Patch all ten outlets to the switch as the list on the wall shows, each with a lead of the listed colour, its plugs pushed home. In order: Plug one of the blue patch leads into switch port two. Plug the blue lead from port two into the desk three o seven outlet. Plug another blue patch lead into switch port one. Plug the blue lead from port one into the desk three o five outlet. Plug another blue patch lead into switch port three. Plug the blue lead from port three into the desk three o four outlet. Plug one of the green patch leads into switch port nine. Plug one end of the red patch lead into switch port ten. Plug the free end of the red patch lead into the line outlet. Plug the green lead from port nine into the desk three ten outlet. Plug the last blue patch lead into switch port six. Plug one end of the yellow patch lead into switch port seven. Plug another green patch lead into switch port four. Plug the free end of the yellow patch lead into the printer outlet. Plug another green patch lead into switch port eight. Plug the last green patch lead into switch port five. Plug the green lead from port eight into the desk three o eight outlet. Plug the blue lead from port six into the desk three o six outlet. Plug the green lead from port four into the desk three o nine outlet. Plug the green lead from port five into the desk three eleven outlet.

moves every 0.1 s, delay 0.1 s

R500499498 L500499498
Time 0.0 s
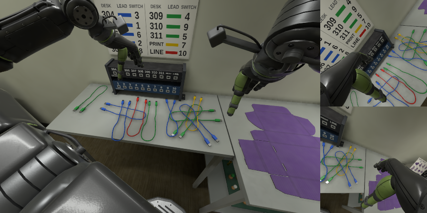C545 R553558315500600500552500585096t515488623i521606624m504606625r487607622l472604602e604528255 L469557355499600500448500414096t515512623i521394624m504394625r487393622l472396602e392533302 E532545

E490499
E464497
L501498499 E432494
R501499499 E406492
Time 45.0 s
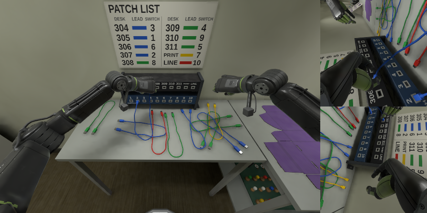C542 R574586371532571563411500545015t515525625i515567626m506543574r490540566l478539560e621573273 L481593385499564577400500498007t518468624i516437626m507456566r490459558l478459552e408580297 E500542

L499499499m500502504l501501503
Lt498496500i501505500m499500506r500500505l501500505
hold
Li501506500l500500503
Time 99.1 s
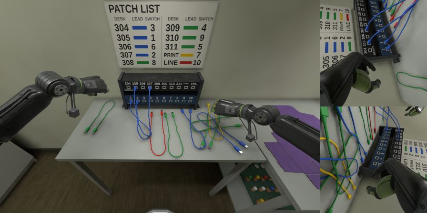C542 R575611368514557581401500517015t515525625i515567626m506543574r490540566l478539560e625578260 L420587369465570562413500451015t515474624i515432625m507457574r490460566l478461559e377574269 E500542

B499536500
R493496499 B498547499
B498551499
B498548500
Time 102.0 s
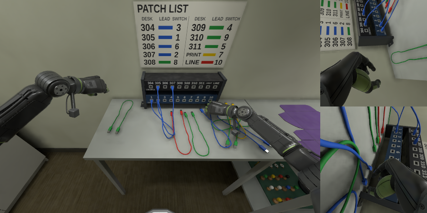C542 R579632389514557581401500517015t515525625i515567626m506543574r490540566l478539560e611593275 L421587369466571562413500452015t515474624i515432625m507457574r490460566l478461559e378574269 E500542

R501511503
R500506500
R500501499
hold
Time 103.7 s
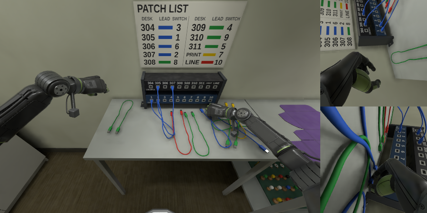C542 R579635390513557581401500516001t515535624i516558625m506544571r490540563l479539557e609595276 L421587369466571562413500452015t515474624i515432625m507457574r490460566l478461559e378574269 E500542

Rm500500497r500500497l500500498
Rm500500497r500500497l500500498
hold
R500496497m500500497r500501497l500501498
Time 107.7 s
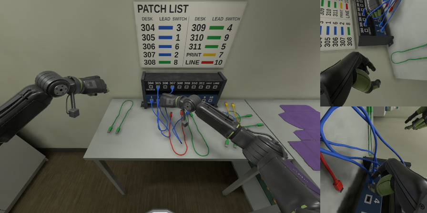C542 R506618389493560580400491499002t514535624i516558626m506545563r490543556l478542551e582594297 L421587369466571562413500452015t515474624i515432625m507457574r490460566l478461559e378574269 E500542

hold
hold
R500499503t503518494i503482493
R500499506t502519493i503481492
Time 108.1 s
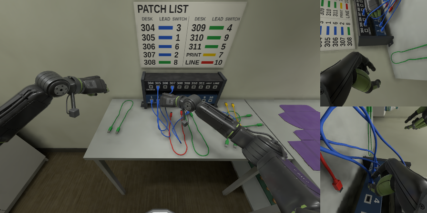C542 R505618390493560580400491498002t515535624i516558626m506545563r490543556l478542551e582594298 L421587369466571562413500452015t515474624i515432625m507457574r490460566l479461559e378574269 E500542

R501499508t502519493
R501499508
R501500507
hold
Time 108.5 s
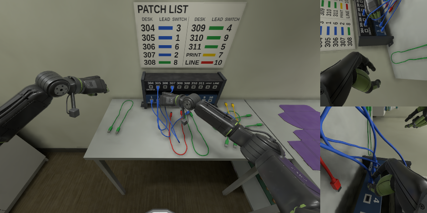C542 R505618392493560580400491498002t516535624i516557625m506545563r490543556l478542551e581593299 L421587370466570562413500452015t515474624i515432625m507457574r490460566l478461559e378574270 E500542

hold
R501499502
R501498499t501514495i503487495m500500502r500499502l500499501
R501499499t500504498i501497498m500498504r500498506l501499503
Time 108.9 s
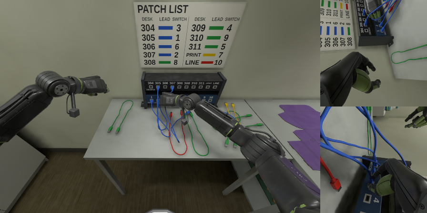C542 R505618391493560580400491498002t515535624i516558625m506545563r490543556l478542551e581593298 L421587369466571562413500452015t515474624i515432625m507457574r490460566l478461559e378574270 E500542

R500499498t500497500i500504500m500499507r500498509l501498507
R500500494501500497500t499496500i498505500r500499508
R500500491502500495500m500500503r500500506l500499505e504498499
R500502489502500494500m500500502r500500504l500500504
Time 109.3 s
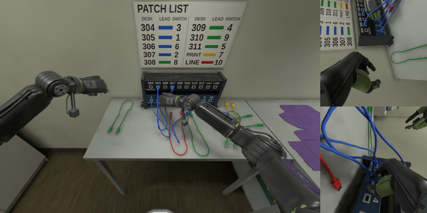C542 R505618389495558581400494498007t515531624i515563625m506544570r490540564l479539557e583593297 L421587369466571562413500452015t515474624i515432625m507457574r490460566l478461559e378574269 E500542

R499502489502500494500m500500502r499500504l500500504
R499502492m500500502l501500504
Ri500499500m500500502l501500503
Ri500499500m500500502
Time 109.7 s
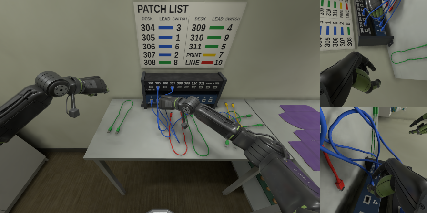C542 R505619386498557582400499498008t515531624i515563626m506543573r490540568l479539562e584594296 L421587369466571562413500452015t515474624i515432625m507457574r490460566l478461559e378574269 E500542

Rm500500502
R500499499500500499500t500504500i500495500m500500502r500500499l500500499
Rr500500498l500500498
Ri501494500
Rt500504500i501494500
Ri501494500
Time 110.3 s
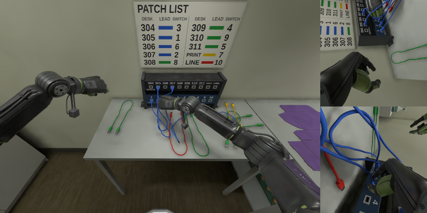C542 R505619386498557582400500498001t515534624i516558626m506543574r490540566l479539560e584594296 L421587369466571562413500452015t515474624i515432625m507457574r490460566l478461559e378574269 E500542

Rt500504500i501494499
Rt500501500i500497499
Rt502516494i503482492m500500498r500501498l500500498
Rt504531486i506468483m500500497r500500497l501500497
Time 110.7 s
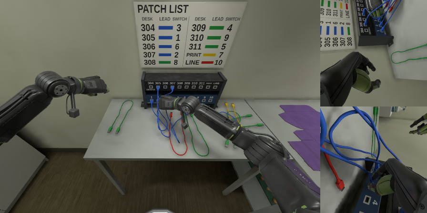C542 R505619386498557582400500498000t515536624i516554626m506543574r490540566l479539560e584594296 L421587369466571562413500452015t515474624i515432625m507457574r490460566l478461559e378574269 E500542

Rt506540478i509460474m500500497
Rm500500497r500500497l501501497
Rm500500497r500500497
Rt505536481i508464478m500500497l501500498
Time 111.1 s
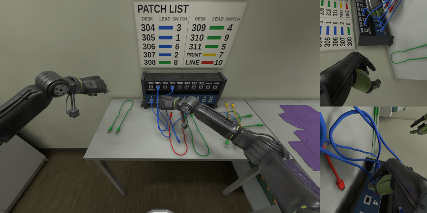C542 R505619386498557582400500498000t515538624i517553625m507543570r490540562l479540556e584594296 L421587369466571562413500452015t515474624i515432625m507457574r490460566l478461559e378574269 E500542

Rt504529486i506470484m500500497r500500497l500500498
Rt502521492i504477490m500500497l500500498
Rt503519493i504479491m500500497r500501497l500500498
Rt503521492i504477490m500500497r500501497l500501498
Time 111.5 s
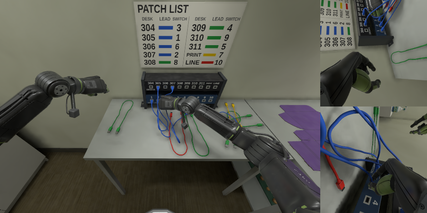C542 R505619386498557582400500498000t514537624i517553626m507543566r490540559l479540554e584594297 L421587369466571562413500452015t515474624i515432625m507457574r490460566l478461559e378574269 E500542

Rt503526489i505473487m500500497l500501498
R501499501t505532485i507467482m500501498r500501498
R502499504t505536482i507464479r500501499l500501499
R502498507t506539478i508462475m500502499r500502499l500501499
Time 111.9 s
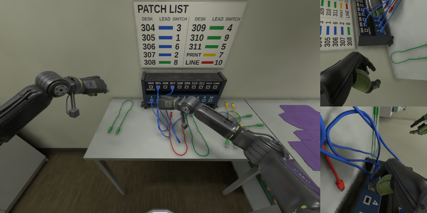C542 R505619386498558582400500498000t515537624i517551626m507544563r490541557l478541552e583594297 L421587369466571562413500452015t515474624i515432625m507457574r490460566l478461559e378574269 E500542

R502498509t506541477i509460474
R502499509
R503499510
R504498511
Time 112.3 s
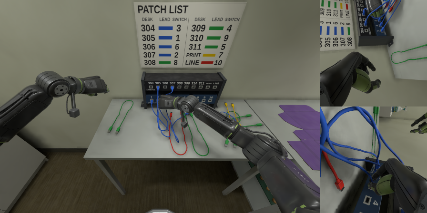C542 R505619388498558581400500498000t515538624i517552626m507545562r490542556l478542551e582593299 L421587370466570562413500452015t515474624i515432625m507457574r490460566l478461559e378575270 E500542

R504498512
hold
hold
hold
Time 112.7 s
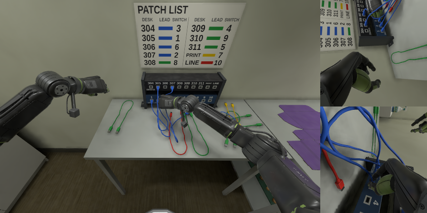C542 R505619389498558581400500498000t517539624i517551626m507545562r490542556l478542551e582593299 L421587370466570562413500452015t515474624i515432625m507457574r490460566l478461559e378574271 E500542

R503496511
hold
hold
hold
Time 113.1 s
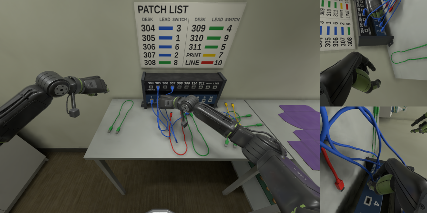C542 R505620389497558581400499497000t520540624i517549625m507545562r490542556l478542551e582593299 L421587370466570562413500452015t515474624i515432625m507457574r490460566l478461559e378574270 E500542

R502497505t501535481i507466478m500499501l500500501
R501498500t498519491i503483490m500499505r500498502
R500498499t496497499i499507499m500497508r500498505l501498505
R501496496t495488501i497517501m500499507r500498509l501498507
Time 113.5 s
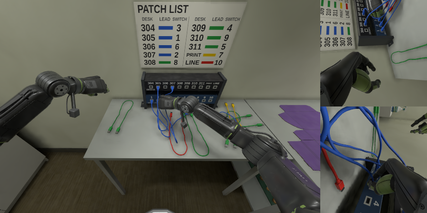C542 R505620387498557582400499498000t519539623i517551624m507543568r490540559l478540553e582594297 L421588369466571562413500452015t515474624i515432625m507457574r490460566l478461559e378574269 E500542

R505486483t494486501i497519500m499500508r500499509l501498507
R512476471t495486501i498517500m499501507r500500507l500499506
R529480478t499495500i500505500m500500503l500500503
R544488492t501500500i500500501m500500501r500501500l500500501
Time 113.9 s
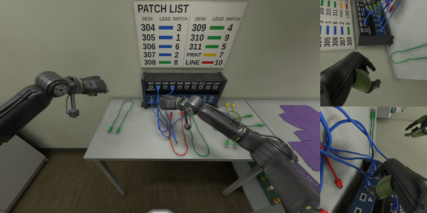C542 R511612379498557582400500498016t514525624i515569625m506544575r490540567l479539560e592593293 L421587369466571562413500452015t515474624i515432625m507457574r490460566l478461559e378574269 E500542

R551493500t501502500i500497501m500500499
R550492500
R543485496499502500500
R534480493499504501500
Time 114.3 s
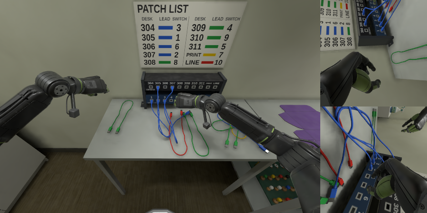C542 R531608379499557582400500499013t515527624i515567626m506543574r490541566l479539560e605586286 L421587369466571562413500452015t515474624i515432625m507457574r490460566l478461559e378574269 E500542

R518485494499509503500
R504493496499514505500
R498498498499516507500
R498500499499517507500
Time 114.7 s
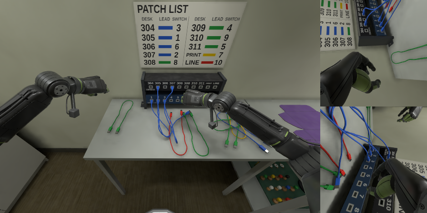C542 R536604378510559580402493518013t515527624i515567626m506543574r490541566l479539560e607588283 L421587369466571562413500452015t515474624i515432625m507457574r490460566l478461559e378574269 E500542

R498500499500517506500
R498500499500516506500
R498501500499516507500
R498501500499517507500
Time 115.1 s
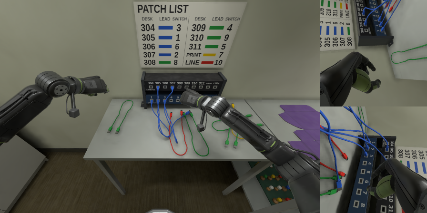C542 R536605377523562575410484541013t515527624i515567626m506543574r490541566l479539560e600597284 L421587369466571562413500452015t515474624i515432625m507457574r490460566l478461559e378574269 E500542

R499501500500517506500
R499501500500516506500
R499502500499516506500
R500505501499516506500
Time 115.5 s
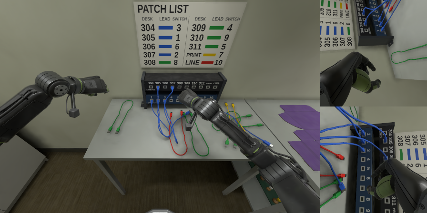C542 R536606378535566567426476562013t515527624i515567626m506543574r490541566l479539560e591604285 L421587369466571562413500452015t515474624i515432625m507457574r490460566l478461559e378574269 E500542

R502514503500511504500
R503523505500506502500
R505528506500503501500
R505529506
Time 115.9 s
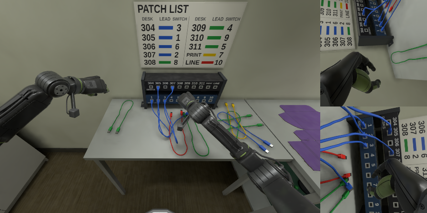C542 R537616380540568562435473571013t515527624i515567626m506543574r490541566l479539560e586610283 L421587369466571562413500452015t515474624i515432625m507457574r490460566l478461559e378574269 E500542

R505529506501501500500
R505527505501501501500e498507495
R503517502500501501500
hold
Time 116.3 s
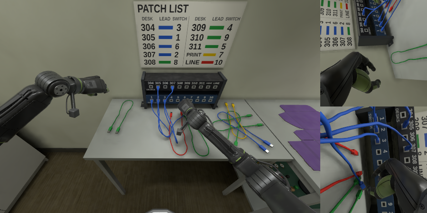C542 R538627382540568561436473572013t515527624i515567626m506543574r490541566l479539560e585612280 L421587369466571562413500452015t515474624i515432625m507457574r490460566l478461559e378574269 E500542

hold
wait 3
R502499500
hold
hold
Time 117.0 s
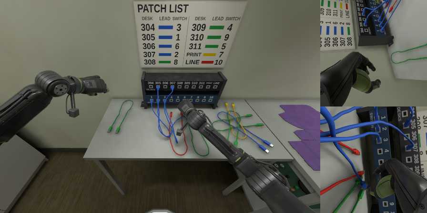C542 R539627382540568561436473572013t515527624i515567626m506543574r490541566l479539560e585612280 L421587369466571562413500452015t515474624i515432625m507457574r490460566l478461559e378574269 E500542

R501498499
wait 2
R503501499503500506500
R505504498506499511500
R507507498507499512500
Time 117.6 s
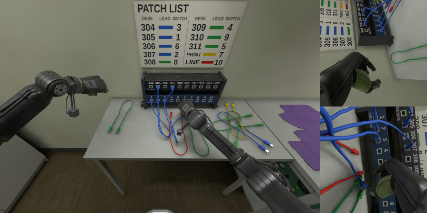C542 R539627382536569563438467571013t515527624i515567626m506543574r490541566l479539560e587614277 L421587369466571562413500452015t515474624i515432625m507457574r490460566l478461559e378574269 E500542

R507508499506500511500
R504510500503500507500
R502510501
R501506501
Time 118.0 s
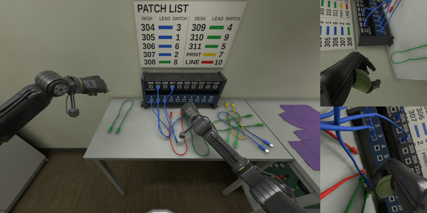C542 R541632383526569568443455568013t515527624i515567626m506543574r490541566l479539560e586617273 L421587369466571562413500452015t515474624i515432625m507457574r490460566l478461559e378574269 E500542

R501502499
hold
hold
Rt500504500i500495500
